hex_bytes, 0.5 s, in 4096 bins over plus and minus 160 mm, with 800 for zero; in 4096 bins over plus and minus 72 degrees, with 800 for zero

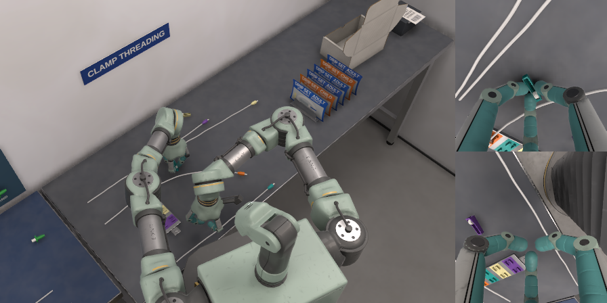R -42 1299 686, -3 100 4, -34 2 -94, 13, tips 0 -14 132, 13 8 133, -13 7 133. L -162 1352 931, 0 100 0, 91 0 42, 10, tips 0 14 147, 10 -7 146, -10 -7 146. Base. Camera 1368, 1 81 59, 100 -2 0

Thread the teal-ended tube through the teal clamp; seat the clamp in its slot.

7F58E18C87FD7FF7E4E918008008008008008008008008007C17C56827EE8017C8FFF8008008007F17FB8068087EF805800800800
